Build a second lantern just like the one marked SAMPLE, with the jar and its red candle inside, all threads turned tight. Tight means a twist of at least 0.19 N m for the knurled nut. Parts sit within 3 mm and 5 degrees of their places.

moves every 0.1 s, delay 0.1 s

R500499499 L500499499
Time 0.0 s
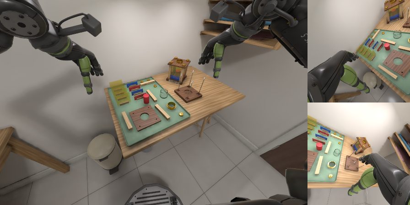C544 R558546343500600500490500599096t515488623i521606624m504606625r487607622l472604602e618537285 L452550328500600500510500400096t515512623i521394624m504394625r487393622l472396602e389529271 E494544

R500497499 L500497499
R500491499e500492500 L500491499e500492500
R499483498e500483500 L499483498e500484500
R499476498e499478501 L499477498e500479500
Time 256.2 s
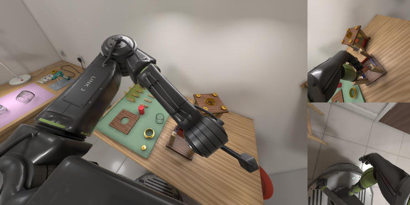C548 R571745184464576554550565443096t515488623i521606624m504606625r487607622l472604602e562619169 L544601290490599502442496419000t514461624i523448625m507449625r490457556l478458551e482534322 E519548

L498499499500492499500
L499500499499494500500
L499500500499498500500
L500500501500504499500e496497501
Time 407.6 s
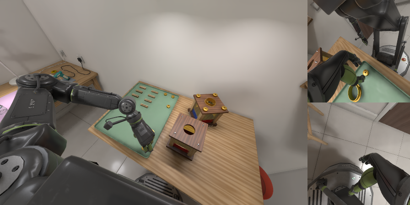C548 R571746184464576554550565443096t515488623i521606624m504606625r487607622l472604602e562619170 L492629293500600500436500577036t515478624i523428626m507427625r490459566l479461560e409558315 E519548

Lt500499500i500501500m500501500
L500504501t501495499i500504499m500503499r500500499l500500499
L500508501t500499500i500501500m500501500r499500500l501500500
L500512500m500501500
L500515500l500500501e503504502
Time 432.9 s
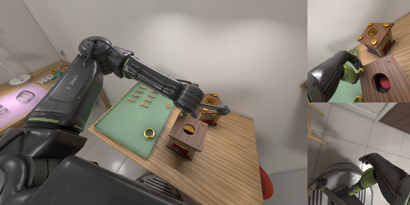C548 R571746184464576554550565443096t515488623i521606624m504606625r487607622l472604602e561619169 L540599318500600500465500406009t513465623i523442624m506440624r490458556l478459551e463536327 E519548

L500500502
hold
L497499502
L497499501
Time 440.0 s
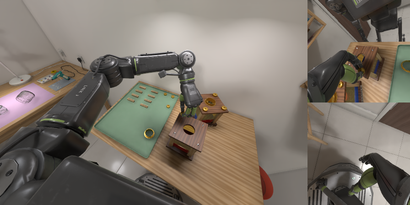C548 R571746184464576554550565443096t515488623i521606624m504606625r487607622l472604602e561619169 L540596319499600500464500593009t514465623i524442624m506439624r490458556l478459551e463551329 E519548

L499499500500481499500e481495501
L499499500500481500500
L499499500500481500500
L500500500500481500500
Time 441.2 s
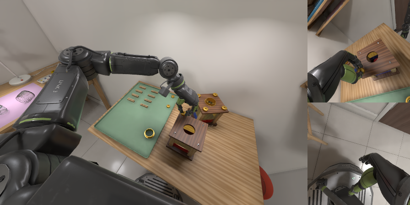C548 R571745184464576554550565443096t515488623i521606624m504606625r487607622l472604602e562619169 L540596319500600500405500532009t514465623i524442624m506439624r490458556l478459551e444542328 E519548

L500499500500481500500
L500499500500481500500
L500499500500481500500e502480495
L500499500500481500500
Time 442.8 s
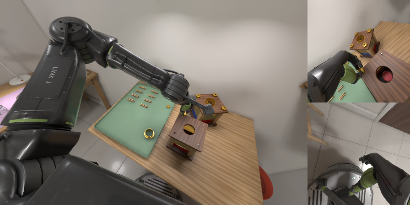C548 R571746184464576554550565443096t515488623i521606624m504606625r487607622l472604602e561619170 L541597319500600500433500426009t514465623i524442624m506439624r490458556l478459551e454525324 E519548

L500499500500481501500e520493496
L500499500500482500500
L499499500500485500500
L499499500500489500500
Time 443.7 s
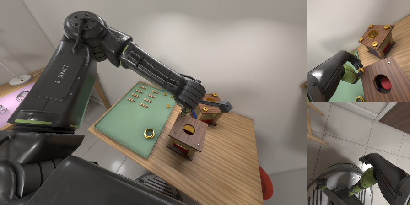C548 R571746184464576554550565443096t515488623i521606624m504606625r487607622l472604602e561619170 L541596319500600500465500406009t514465623i524442624m506439624r490458556l478459551e464522323 E519548

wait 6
L499501501500499500500
L499504501
L500505501
L500504501
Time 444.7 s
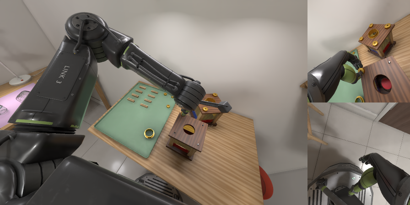C548 R571746184464576554550565443096t515488623i521606624m504606625r487607622l472604602e561619170 L541597319500600500466500406009t514465623i524442624m506439624r490458556l478459551e465523323 E519548

L499504501
L499504501
L500503501
L501502502
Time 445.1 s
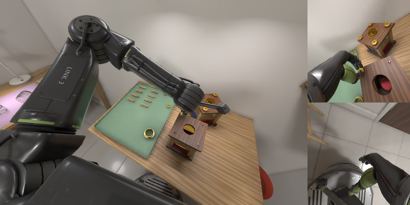C548 R571746184464576554550565443096t515488623i521606624m504606625r487607622l472604602e561619170 L541599319500600500466500406009t514465623i524442624m506440624r490458556l478459551e465524323 E519548

L499502502
L498502501
hold
L498503500
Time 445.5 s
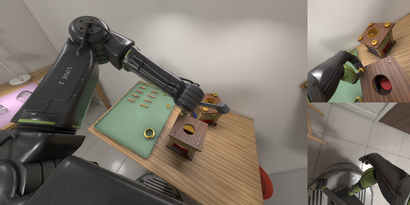C548 R571746185464576554550565443096t515488623i521606624m504606625r487607622l472604602e561619170 L541599320500600500466500406009t513465623i524442624m506440624r490458556l478459551e465525324 E519548

L499503499
hold
L500503499
L501503500
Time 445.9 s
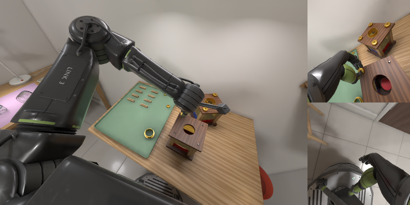C548 R571746184464576554550565443096t515488623i521606624m504606625r487607622l472604602e561619170 L541599319500600500466500406009t513465623i524442624m506440624r490458556l478459551e466525324 E519548

L500503501
L499504501
L498504502
hold
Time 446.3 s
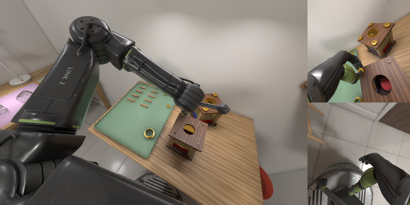C548 R571746185464576554550565443096t515488623i521606624m504606625r487607622l472604602e562619170 L541599320500600500466500406009t513465623i523442624m506440624r490458556l478459551e466525324 E519548

L498504500
hold
L499504500
hold
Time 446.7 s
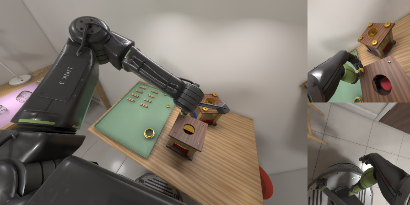C548 R571746185464576554550565443096t515488623i521606624m504606625r487607622l472604602e561619170 L541599320501600500466500406009t513465623i524442624m506440624r490458556l478459551e465525324 E519548

L500505500
L501505500
L500505501
L499505502
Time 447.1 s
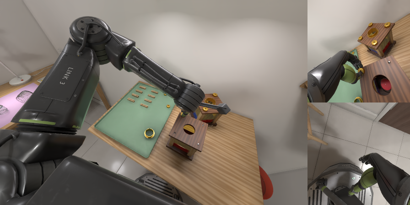C548 R571746185464576554550565443096t515488623i521606624m504606625r487607622l472604602e562619170 L541599320500600500466500406009t513465623i523442624m506440624r490458556l478459551e466525324 E519548

L499506501
hold
L499507500
hold
hold
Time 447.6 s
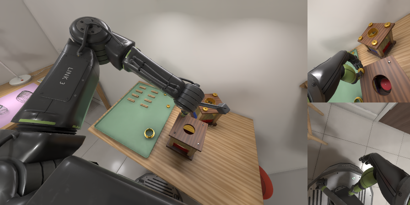C548 R571746185464576554550565443096t515488623i521606624m504606625r487607622l472604602e562619170 L541599320501600500466500406009t513465623i523442624m506440624r490458556l478459551e466525324 E519548

L499504500e502498499
L499501500
L499499501
L499496501
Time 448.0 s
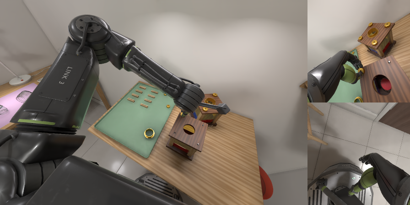C548 R571746184464576554550565443096t515488623i521606624m504606625r487607622l472604602e561619170 L541599320500600500466500406009t513465623i523442624m506440624r490458556l478459551e466524323 E519548

L499496500
hold
L499499500
hold
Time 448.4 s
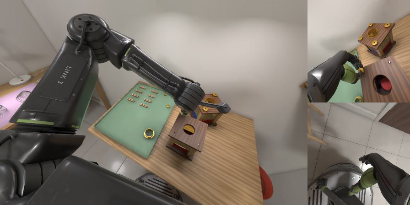C548 R571746184464576554550565443096t515488623i521606624m504606625r487607622l472604602e561619170 L541599319500600500466500406009t513465623i524442624m506440624r490458556l478459551e465524323 E519548

hold
L498501499
L497503499
L497503500
L499502501
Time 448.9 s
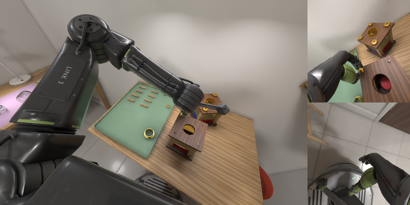C548 R571746184464576554550565443096t515488623i521606624m504606625r487607622l472604602e561619170 L540600319500600500465500406009t513465623i524442624m506440624r490458556l478459551e465524323 E519548

L499501501
L498500501
L498500500
L498500499
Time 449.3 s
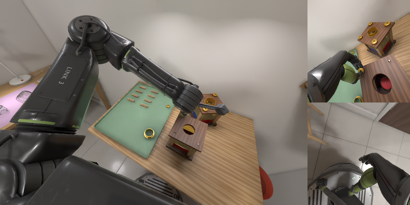C548 R571746184464576554550565443096t515488623i521606624m504606625r487607622l472604602e561619170 L540600319500600500465500406010t514465623i524442624m506440624r490458556l478459551e465524323 E519548

hold
L499500498
L500501499
L501501500
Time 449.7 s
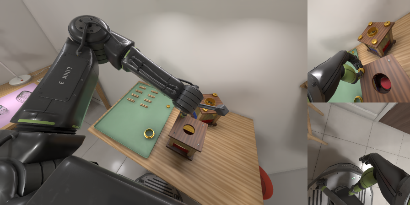C548 R571746184464576554550565443096t515488623i521606624m504606625r487607622l472604602e561619170 L540600319500600500466500406010t514465623i524442624m506439624r490458556l478459551e465524323 E519548

L500501501
L499501502
L498501502
L497501502
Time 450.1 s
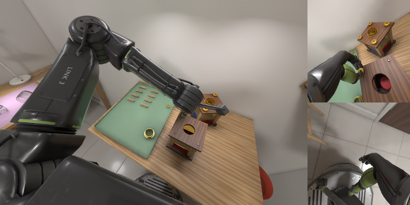C548 R571746184464576554550565443096t515488623i521606624m504606625r487607622l472604602e561619170 L540600319500600500465500406010t514465623i524442624m506439624r490458556l478459551e465524324 E519548

L497502500
hold
L499502499
L500502499
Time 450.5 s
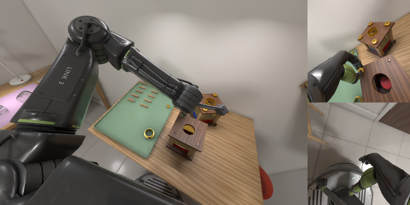C548 R571746184464576554550565443096t515488623i521606624m504606625r487607622l472604602e561619170 L540600319500600500466500406010t514465623i524441624m506439624r490458556l478459551e465525323 E519548

L500502500
L500502501
hold
L499503502
hold
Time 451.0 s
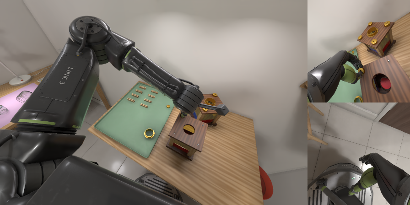C548 R571746185464576554550565443096t515488623i521606624m504606625r487607622l472604602e561619170 L541600319500600500465500406009t513465623i524442624m506439624r490458556l478459551e466525324 E519548

L498504501
hold
L498505500
hold
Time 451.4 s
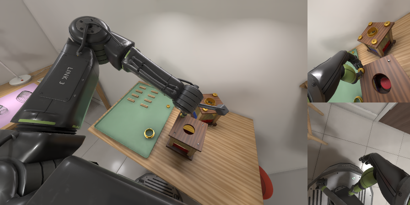C548 R571746185464576554550565443096t515488623i521606624m504606625r487607622l472604602e561619170 L540600319500600500466500406009t513465623i524442624m506439624r490458556l478459551e465525324 E519548

hold
L499502501
L499499501
L499496500
L499494500
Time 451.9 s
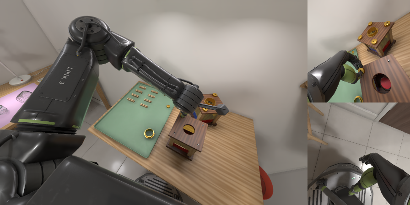C548 R571746184464576554550565443096t515488623i521606624m504606625r487607622l472604602e561619170 L540600319500600500465500406009t513465623i524442624m506439624r490458556l478459551e465525323 E519548

L499495501
L499497501
hold
hold
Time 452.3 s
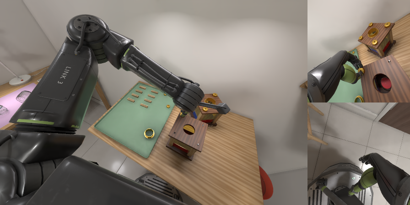C548 R571746184464576554550565443096t515488623i521606624m504606625r487607622l472604602e561619170 L540598319500600500465500406009t513465623i524442624m506439624r490458556l478459551e465524323 E519548

hold
L496498494
L492498486e501494497
L489499478e503493496
L488501475e504495497
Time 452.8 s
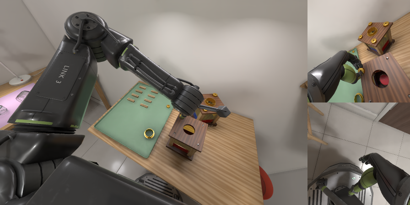C548 R571746184464576554550565443096t515488623i521606624m504606625r487607622l472604602e561619170 L538598315500600500466500406009t513465623i524442624m506439624r490458556l478459551e465523323 E519548

L492505483
L497508494
L499507500
L499504501
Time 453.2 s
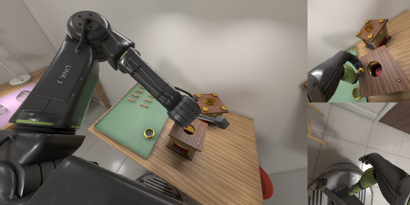C548 R571746184464576554550565443096t515488623i521606624m504606625r487607622l472604602e561619170 L536600309500600500465500406009t513465623i524442624m506439624r490458556l478459551e467522322 E519548

hold
hold
Lt503487495i499504498m500507497r500500501l500500501
Lt502498499i499497500m500500499r500500503l500500503
Lt502510501i500489501m500491500r500502508l501502507
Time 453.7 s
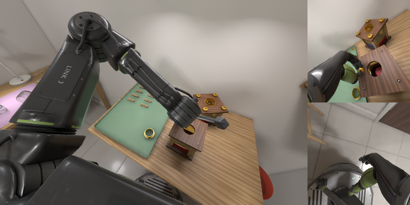C548 R571746184464576554550565443096t515488623i521606624m504606625r487607622l472604602e561619170 L536601309500600500466500406010t513465623i524441624m506439624r490458556l478459551e467523323 E519548

Lt502514502i500487502m500489501r500501505l501501505
Lt501516502i501489501m500489501
Lt501514502i500495501m500495501r500500502l500500502
L499501501t501506500i500499500
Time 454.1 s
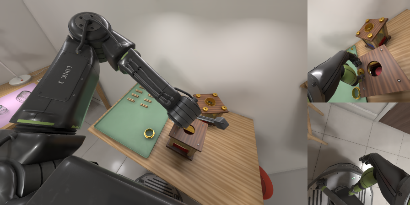C548 R571746184464576554550565443096t515488623i521606624m504606625r487607622l472604602e561619170 L536601309500600500466500406036t515478624i524428625m506428625r490459562l478460557e467523323 E519548

Lt501500500r500500502
Lt500497500r500500502l500500501
hold
hold
Lr500501501l501501501
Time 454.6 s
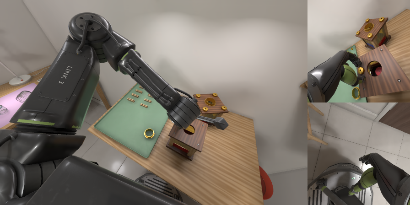C548 R571746184464576554550565443096t515488623i521606624m504606625r487607622l472604602e561619170 L536601309500600500465500406037t515479625i524428625m506427625r490459565l478460559e467523323 E519548

hold
L499500501
L499502501
L499503501
L499503501
L499502500
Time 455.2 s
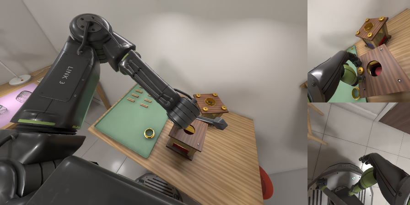C548 R571746184464576554550565443096t515488623i521606624m504606625r487607622l472604602e561619170 L535602309500600500466500406037t515479625i524428625m506427625r490460566l479461560e467524323 E519548

L499501500
hold
Lm500501500
Lt499499500
L499500500
L499499500m501500500
L499498501t500494500i500505500m500505500
L499498501
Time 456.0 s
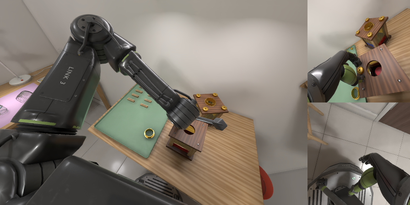C548 R571746184464576554550565443096t515488623i521606624m504606625r487607622l472604602e561619170 L535602309500600500466500406036t515478625i524428625m506428625r490460566l479461560e467524323 E519548

Lt500494500i500505500m500505500
Lt500495500i500505500m500505500
Lt500495500i500505500m500505500
Lt500495500i500505500m500505500
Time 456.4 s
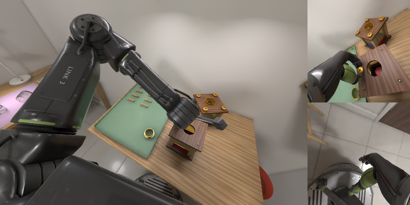C548 R571746184464576554550565443096t515488623i521606624m504606625r487607622l472604602e561619170 L535602309500600500465500406023t515472625i524434625m506434625r490460566l479461560e467524323 E519548

Lt500500499i500506500m500501500
Lt500494498i500502499m500503499l500500499
Lt501485496i499505498m500506497r500500498l500500498
Lt502478493i498507497m500509496r500500497l501500497
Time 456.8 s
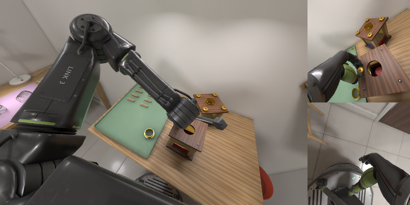C548 R571746184464576554550565443096t515488623i521606624m504606625r487607622l472604602e561619169 L535602309500600500466500406020t515472625i524438626m506436626r490460566l479461560e467524323 E519548

Lt502484495i499507498m500507497
Lm499508497r500500497l501499497
Lr500500497
Ll500500498
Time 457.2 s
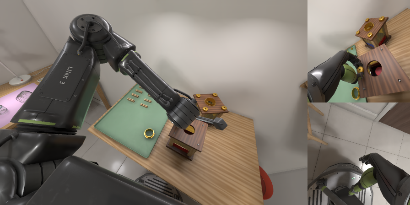C548 R571746184464576554550565443096t515488623i521606624m504606625r487607622l472604602e561619170 L535602309500600500466500406017t515469624i524437625m506436625r490460563l479461557e467524323 E519548

Lr500500497l500500498
L500494503
L503484507r500499497l500499498
L507483516
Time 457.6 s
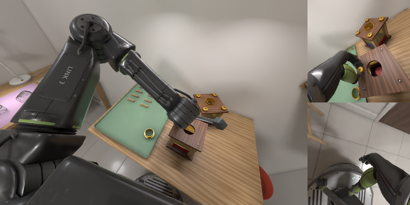C548 R571746184464576554550565443096t515488623i521606624m504606625r487607622l472604602e561619170 L535601309500600500466500406017t515469624i524437625m506436625r490460560l479461554e466523323 E519548

L512493525
L511501524t501486496r500499498l500499498e500503501
L505502513t501485495i498508497
Lt501484495i498509497m500509496r500499499
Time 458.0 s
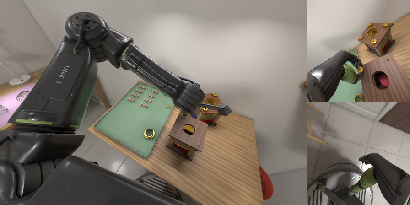C548 R571745184464576554550565443096t515488623i521606624m504606625r487607622l472604602e561619169 L540598318500600499466499406017t515469624i524437625m506436625r490459558l478459552e465523323 E519548

L499499500t501482495r500498499l500499500
Lt501486496i499508498m500508497l500499500
Lt501485496
hold
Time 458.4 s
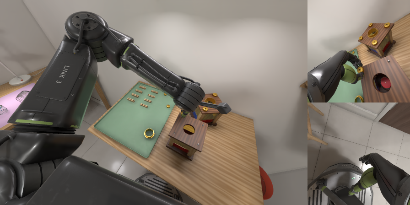C548 R571745184464576554550565443096t515488623i521606624m504606625r487607622l472604602e561619169 L540598318500600500465500406017t515469624i524437625m506437625r490457556l478458551e465523323 E519548

hold
hold
hold
L499501501
L500503501
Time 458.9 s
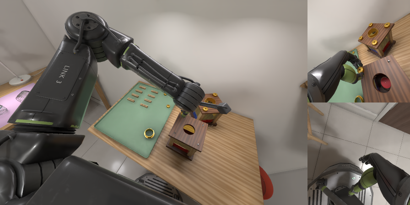C548 R571745184464576554550565443096t515488623i521606624m504606625r487607622l472604602e561619169 L540598318500600500465500406017t515469624i524437625m506437625r490457556l478458551e465523323 E519548

L500504501
L500504501
L500503502
hold
